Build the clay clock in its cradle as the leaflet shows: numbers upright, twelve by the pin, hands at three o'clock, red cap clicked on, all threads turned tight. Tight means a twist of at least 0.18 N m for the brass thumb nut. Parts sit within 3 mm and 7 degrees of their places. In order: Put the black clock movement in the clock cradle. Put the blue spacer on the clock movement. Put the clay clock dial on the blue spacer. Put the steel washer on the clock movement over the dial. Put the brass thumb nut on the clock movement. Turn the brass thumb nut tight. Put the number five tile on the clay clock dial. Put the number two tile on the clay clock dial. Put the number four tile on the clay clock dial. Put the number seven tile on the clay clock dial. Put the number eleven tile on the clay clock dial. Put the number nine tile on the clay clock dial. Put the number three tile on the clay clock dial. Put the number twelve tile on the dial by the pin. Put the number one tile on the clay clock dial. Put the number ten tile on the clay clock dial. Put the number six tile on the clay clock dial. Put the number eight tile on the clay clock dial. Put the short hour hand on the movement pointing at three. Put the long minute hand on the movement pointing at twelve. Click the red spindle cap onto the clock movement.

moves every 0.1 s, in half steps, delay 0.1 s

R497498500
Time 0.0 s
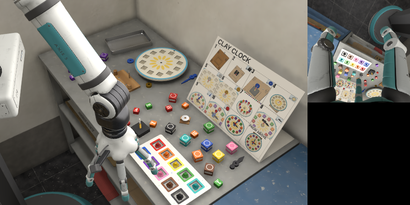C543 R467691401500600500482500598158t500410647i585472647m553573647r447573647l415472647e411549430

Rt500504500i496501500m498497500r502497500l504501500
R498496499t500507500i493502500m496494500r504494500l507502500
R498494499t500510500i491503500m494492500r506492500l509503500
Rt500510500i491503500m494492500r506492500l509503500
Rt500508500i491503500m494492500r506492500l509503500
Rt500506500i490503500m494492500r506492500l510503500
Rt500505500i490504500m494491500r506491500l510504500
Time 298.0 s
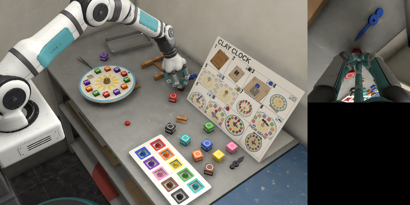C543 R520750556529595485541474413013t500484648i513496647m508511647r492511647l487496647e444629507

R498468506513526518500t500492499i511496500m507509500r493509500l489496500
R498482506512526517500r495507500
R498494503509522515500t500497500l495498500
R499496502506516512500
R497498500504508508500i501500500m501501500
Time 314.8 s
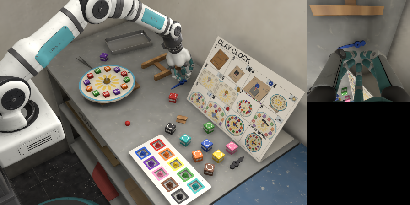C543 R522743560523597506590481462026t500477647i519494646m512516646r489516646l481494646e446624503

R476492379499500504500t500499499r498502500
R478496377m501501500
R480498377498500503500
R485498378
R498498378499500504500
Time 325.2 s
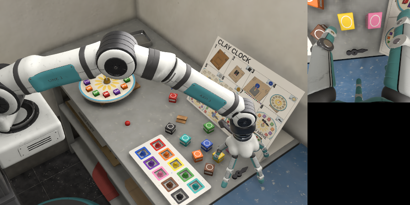C543 R564745443513599503592489462158t500410647i613463629m553572647r447573646l390464632e468630445

R497496500494456501500t500511499m494492499r505492500
R497498500492440501500t500507500m494492500r506492500
R497500500490426503500t500505500m494492500r506492500
R494500501490418503500t500504500m494492500r506492500
R494498501490414503500t500504500m494491500r507491500
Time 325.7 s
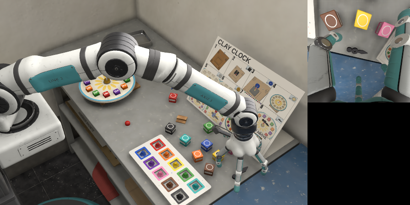C543 R564745443510599503599489506134t500426647i613463629m544561647r455561647l389464631e469632445

R494496501492412501500t500506500m494491500r507491500
R497498500493412502500t500507500m493491500r507491500
R497498500493412502500t500507500m493491500r507491500
R496498499493412502500t500507500m493491500r507491500
R494496501493414502500t500508500m493491500r507491500
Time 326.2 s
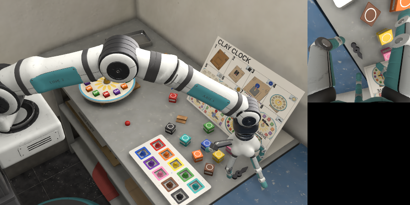C543 R563746443506600502563494577105t500435647i613463629m534547647r466548647l389464631e469634445

R494496501495414503500t500508500m493491500r507490500
R494498501496414505500t500508499m493490495r507490495
R496500499496418505500t500509500m493490491r507490491
R497498500498426503500t500510500m494491488r506491488
R497500500499436502500t500510497m494492491r505492491
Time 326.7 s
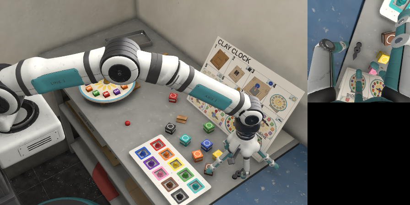C543 R562746443502600501489499599071t500448646i613463629m523532642r477532642l389464631e470636446

R496502499499446502500t500510493m494492495r505492495
R496508499499460502500t500511490m498497498r502497498
R496512502499470502500t500510489m498497499r502498499
R497510500500482500500t500510493m499498499r502498499
Rt500505499r501499499
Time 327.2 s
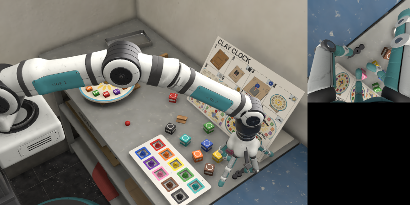C543 R562748443499600500446500584045t500466636i613463629m517523633r483523633l389464631e471639446

R497498500t500499503i497501502m498497499r502497499l500500499
Rt500496501i499500500m499499500r501499500l498499498
Rt500501497i501500499
Rt500505497
hold
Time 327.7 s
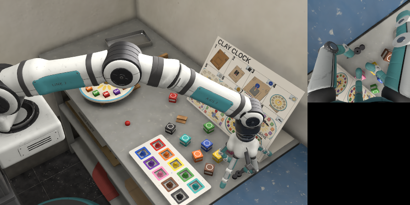C543 R562748443500600500444500583039t500469634i611464630m515521632r485521632l389464631e471639446

Rt500503500l499500499
hold
hold
R501512493500496500500t500502500m499498500r501498500
R503526487500494500500t500501500m500499500r500499500
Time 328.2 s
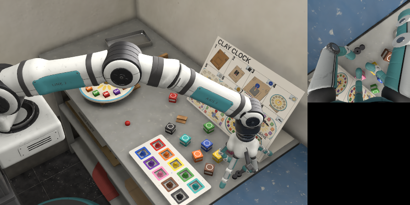C543 R562748443500600500444500583036t500474633i613464629m515521632r485521632l389464631e471639446

R502538488500494500500t500503498i497501503m498498499r501498499l501500500
R499538494t500503500i500500501m499499500r501498500l498499498
R497534498t500501499i499500501m499499499r501499499l498499498
R498524499t500500501i501499499m500500501r500500501
R499512502t500501500m500499500r501500500
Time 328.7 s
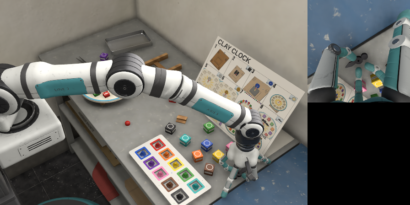C543 R562758441499600500441499581030t500477632i611464631m514519632r486519632l389464631e472647445

Rt500503499i499500500m499498499r501498499l501500500
Rt500501500i501500499m499500500r500499500l498500498
Rm499499501r500499501
Rt500503501m498497501r502497501
Rm497496500r503497500
Rt500504500m497496500r503496500
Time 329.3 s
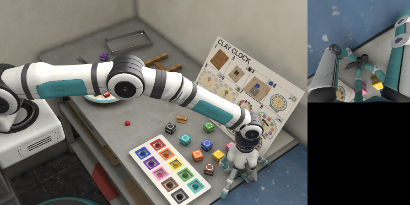C543 R562759441499600500441500581027t500479632i613463629m512517633r487517633l391465632e472649445

Rt500505500m497496500r503496500
Rm497496500r503496500
Rt500500499m500499500r501500500
Rt500502498i498501502m499498498r501498498l498499498
Rt500503497i494502505m498498497r502498497l501500501
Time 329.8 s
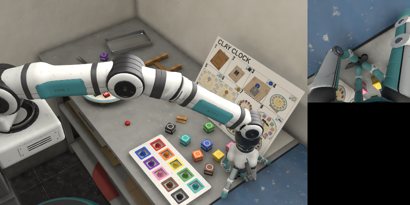C543 R563759441500600500441500581017t500483633i613463629m509513634r490514634l390465632e472649445

Ri494502505l503501502
Ri494502505l504501503
Ri494502505l504501503
Ri494502505l506502505
R497494500i494502504r501497498l506502504
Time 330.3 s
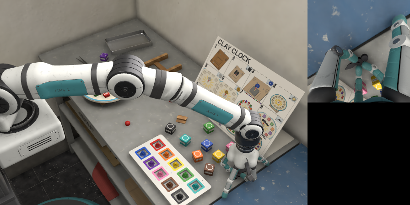C543 R562759441499600500441500581017t500483632i605466636m509513633r490514633l395466636e472649445

R497476500l503501502
R497450500
R496420502i496501502m499498498l502501501
R489402507500502500500
R468404531500512500500
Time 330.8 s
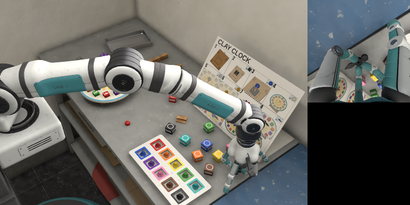C543 R562750441500600500441500581017t500483632i598468640m509513632r490514633l400468639e471641445

R442420556500522500500l503501502
R422450576500530500500
R410478584500534500500
R406494589499534502500
R406498589500534503500
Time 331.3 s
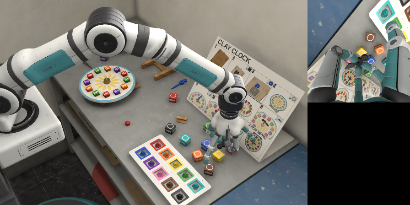C543 R547733456501600500459500591017t500483632i596469641m509513632r490514633l404469642e461615452

R406498589502536501500
R406498589502536501500
R406498589500534500500
R407498587500534500500
R407496587502536501500
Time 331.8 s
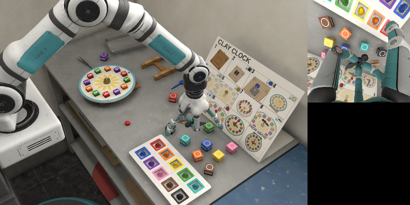C543 R522733480500600500491500600017t500483632i596469641m509513632r490514633l404469642e449601464

R407498587502536501500m500498499
R407498587502534501500
R407498587500534503500
R409498586500536503500
R410498587502536501500
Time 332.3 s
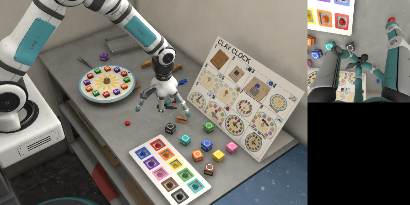C543 R497733504500600500523500597017t500483632i596469641m510513632r490513632l404469642e437593475

R409498586502536501500
R407496587502534501500
R407498587502534501500
R409498586502536501500
R410498587502536501500
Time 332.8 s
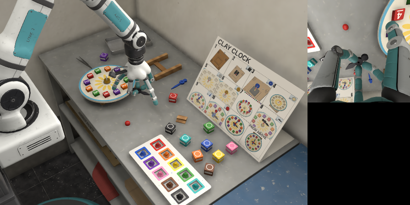C543 R472733528500600500553500585017t500483632i596469641m510513632r490513632l404469642e426590486

R412498585502536501500
R415498581502534501500
R421496573502530501500
R432496563502526501500m498499500r502498498
R442498554502522501500
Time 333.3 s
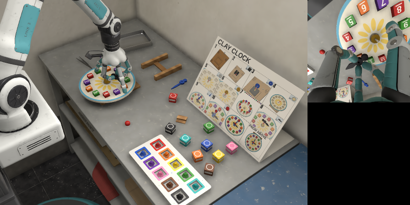C543 R449733551500600500577500564017t500483632i596469641m510513632r490513632l404469642e415591496

R456498542502516501500
R468498531500512500500m498498498
R483498515500508500500
R493498502502502501500
hold
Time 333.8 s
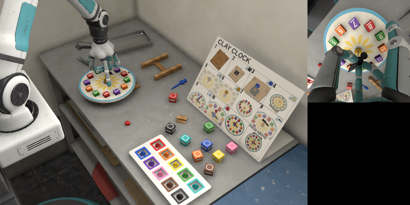C543 R438733561500600499585500552017t500484632i596469641m510514633r490513632l404469642e410593501

Rm497497498r501498499
hold
hold
hold
hold
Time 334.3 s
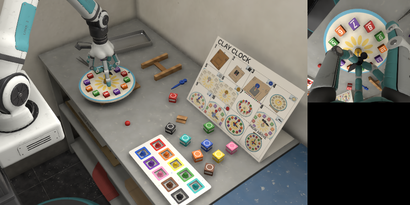C543 R438733561499600500585501552017t500484632i596469641m510513634r490513632l404469642e410592501

hold
hold
hold
R501498496
hold
R501498496t500502499m497496496
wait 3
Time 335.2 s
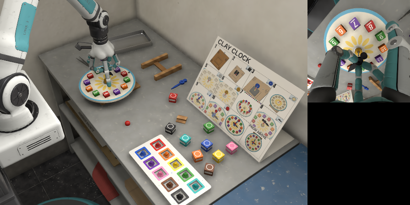C543 R438733561499600500585501552017t500484632i596469641m509513633r490513632l404469642e410592501

hold
Rt500503498m498498498r502499499
hold
hold
R500498497500516500500
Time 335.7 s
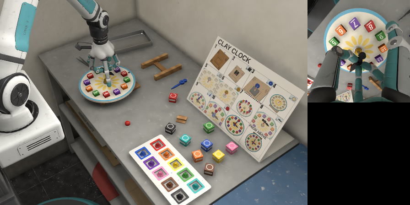C543 R438733561499600500585501552016t500484633i596469641m509512632r490513632l404469642e410592501

R500498497500530500500
R500498497500538500500
R500498497500538500500
R500498497500534500500
R501498498500526500500
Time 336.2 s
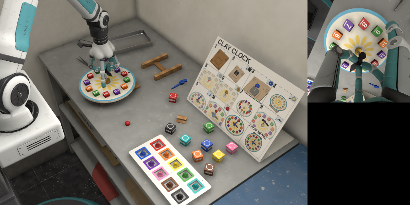C543 R438733561499600500596501529016t500484632i596469641m509513632r490513632l404469642e410592501

R501498498501516498500
R500498497
R498498496500500500500
hold
hold
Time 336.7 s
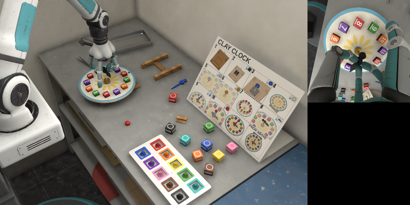C543 R439733561500600500599500517016t500484632i596469641m509513632r490513632l404469642e410592501

Rm499498499r501498499
hold
hold
R498512499500498500500
R498524499500496500500
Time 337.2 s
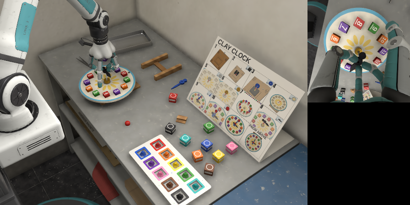C543 R439733561500600500599500517016t500484632i596469641m509513632r490513633l404469642e410592501

R498526499500496500500
R501518498
R500510497500498500500
R500504497
R500502497
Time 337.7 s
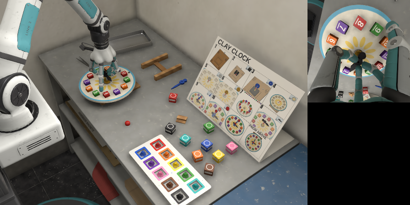C543 R439739561499600500598501520016t500484632i596469641m509513632r490513633l404469642e411596504

R500502497
R500502497
R498504499
hold
hold
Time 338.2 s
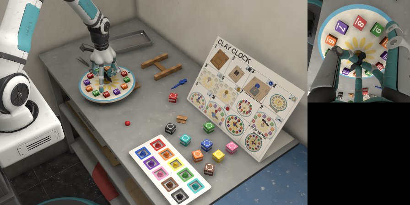C543 R439740561500600500598501520016t500484632i596469641m509513632r490514633l404469642e412596505

Rr500497499
Ri502499499m499499499r500498499l498499498
Ri503499498l497499498
Ri503499498l496499497
Ri503499498l497499498
hold
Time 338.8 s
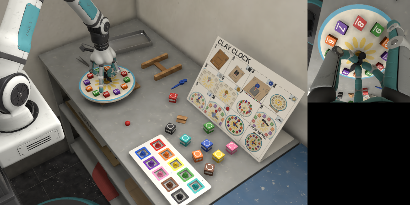C543 R438740561500600500598501520016t500484632i599468640m509513633r489513633l401468640e412596505

R500496497
R500494497
R500490497
R500488497
R500488497
R500490497
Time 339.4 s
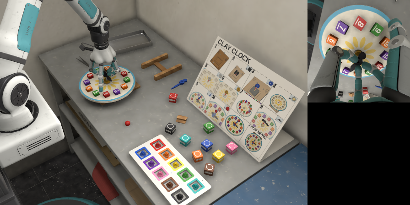C543 R438739561500600500598501520016t500484632i600467639m509513633r489513633l400468639e411596504

hold
hold
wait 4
R500502497501502498500
R500504497501504498500i501500500m499499500r502498498l499499499
R498504499500504500500
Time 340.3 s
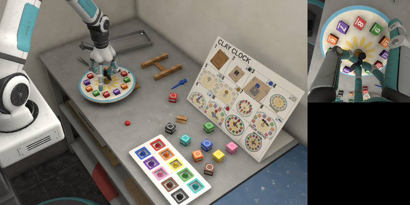C543 R439738561500600500598500519016t500484632i600467639m509513633r489513633l400468639e411595504

R498502499
R500502497
R500502497
R500504497
hold
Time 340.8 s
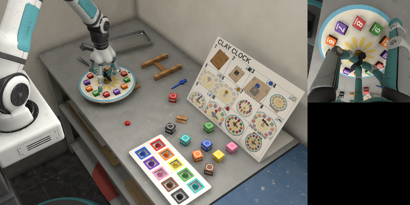C543 R438739561500600500598500518016t500484632i601467639m509513633r490513633l399467638e411596505

R500500497
hold
hold
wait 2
R500494497
R500490497
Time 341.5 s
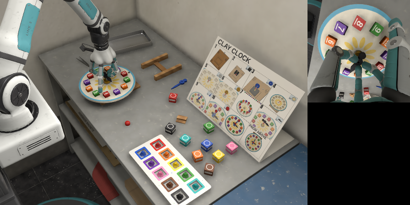C543 R438740561500600500598500518016t500484632i601467639m509513633r490513633l399467638e412596505

R500488497
R500488497
hold
hold
hold
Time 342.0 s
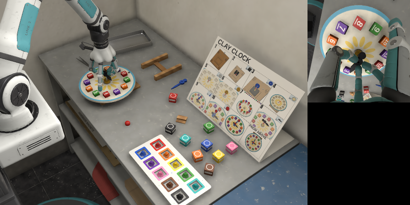C543 R439738561500600500598500518016t500484632i601467639m509513633r490513633l399467638e411595504

R498496499
hold
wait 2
R500500497502502501500
R501502498502504501500
R502502497
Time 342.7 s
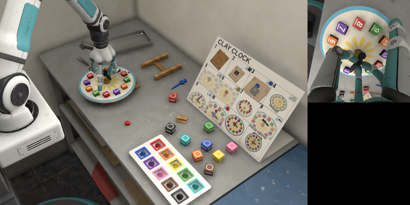C543 R438738561500600500599500517016t500484632i601467639m509513633r490513633l399467638e411595504

R500502497
R500502497t500502499m499498498
R500502497
R500502497
R500504497
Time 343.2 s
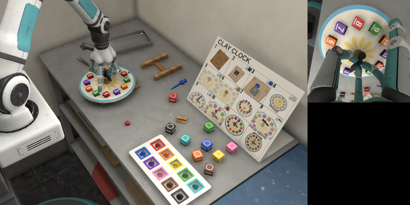C543 R439739561499600500599501516016t500484633i601467639m509513633r490513633l399467638e412596504

hold
hold
hold
hold
hold
R498492499
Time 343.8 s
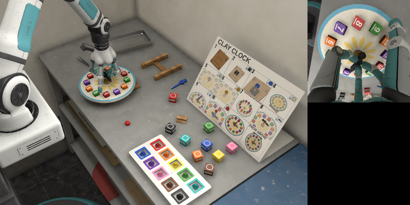C543 R439740561499600500599501516016t500484633i601467639m509513633r490513632l399467638e412596505

R498488499
R500488497
R500488497
hold
hold
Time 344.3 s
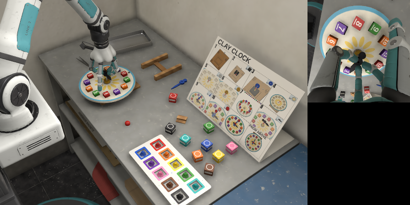C543 R439737561499600500599501516016t500484633i601467639m509513633r490513632l399467638e411595504

Rr502499499
R500498497
hold
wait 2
R498502496501500506500t500502498l500501501
R498504496500500510500i499500500l501501501
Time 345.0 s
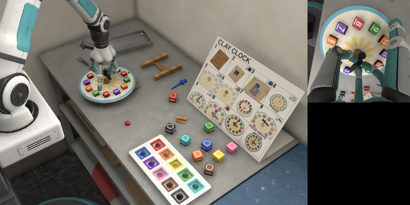C543 R439738561499600500599501516016t500484633i601467639m509513633r490514632l399467638e411595503

R500504497501502508500
R500502497t500503498i498500501
R498502496l501500501
R500504497i499501501l501500501
R500504497i499501501m498498498r501498499
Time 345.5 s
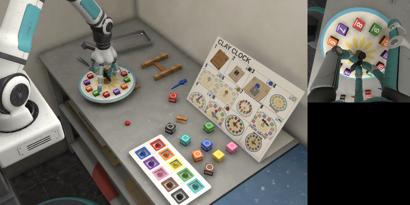C543 R438739561494600501599506515016t500484632i599467640m509513633r490514632l400468640e413596504

R500504497i499501501l502501501
Ri498501501
Ri498501501l502501501
hold
hold
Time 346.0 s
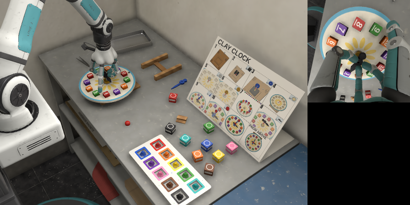C543 R438740561494600501599506515016t500484632i597469641m509513633r490514633l403469641e413597504

Ri501499499l499500500
Rr502497498l500499500
Ri499500500l501500500
hold
hold
R498494499
